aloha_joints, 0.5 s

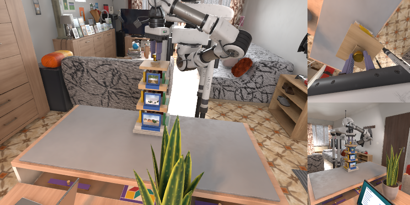R joints -38 111 50 118 50 112 -51, 508 -148 377, 0 1 -100, -71 -71 -1, 28. Torso joints 675. Base. Camera 1321 -32 568, -88 -13 -46, -16 99 3
[-0.655, 1.944, 0.867, 2.057, 0.868, 1.951, -0.894, 0.26, 0.675, 0.000, 0.000, 0.000]

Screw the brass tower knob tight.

[-0.639, 1.922, 0.861, 2.055, 0.874, 1.962, 0.311, 0.00, 0.675, 0.000, 0.000, 0.000]
